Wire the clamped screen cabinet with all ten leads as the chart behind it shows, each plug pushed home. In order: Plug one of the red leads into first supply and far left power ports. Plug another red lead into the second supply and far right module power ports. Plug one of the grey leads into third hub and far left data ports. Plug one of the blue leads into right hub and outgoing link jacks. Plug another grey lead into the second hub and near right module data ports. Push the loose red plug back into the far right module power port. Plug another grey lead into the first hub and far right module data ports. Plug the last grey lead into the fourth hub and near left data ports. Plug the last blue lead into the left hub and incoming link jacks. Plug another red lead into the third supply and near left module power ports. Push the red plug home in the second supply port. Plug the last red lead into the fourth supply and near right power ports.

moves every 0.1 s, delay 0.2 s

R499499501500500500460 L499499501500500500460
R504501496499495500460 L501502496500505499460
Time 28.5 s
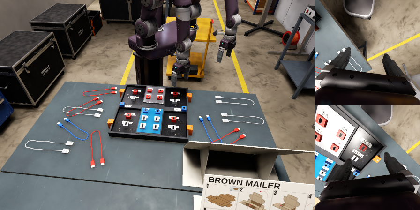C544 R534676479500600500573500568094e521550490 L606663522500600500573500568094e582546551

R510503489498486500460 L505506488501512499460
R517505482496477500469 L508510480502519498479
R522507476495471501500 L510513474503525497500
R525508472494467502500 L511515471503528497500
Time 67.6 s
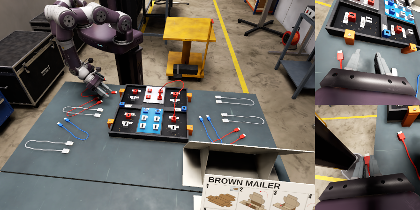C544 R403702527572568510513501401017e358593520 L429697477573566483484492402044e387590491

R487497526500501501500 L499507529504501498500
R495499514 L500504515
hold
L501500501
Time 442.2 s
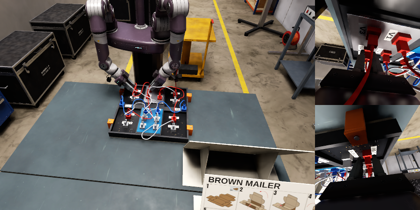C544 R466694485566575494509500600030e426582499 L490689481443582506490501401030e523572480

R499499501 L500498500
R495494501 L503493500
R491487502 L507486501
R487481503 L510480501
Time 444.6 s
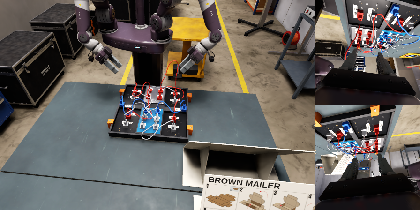C544 R448653477568571483514510599057e412550519 L533649472434575492496486401057e542548505

L500499501
hold
hold
hold
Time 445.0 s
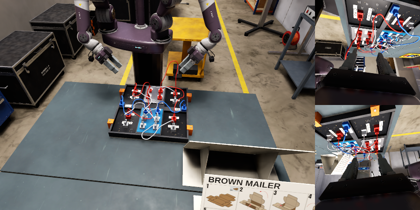C544 R448653477568571483514510599057e412550519 L533649472434575492496486401057e542548505

hold
hold
hold
hold
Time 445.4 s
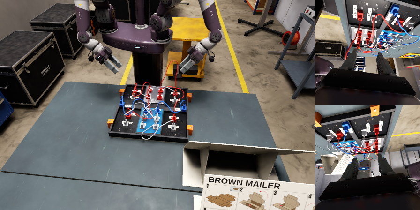C544 R448653477568571483514510599057e412550519 L533649472434575492496486401057e542548505

hold
hold
hold
hold
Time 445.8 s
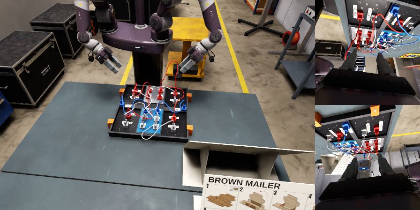C544 R448653477568571483514510599057e412550519 L533649472434575492496486401057e542548505

done
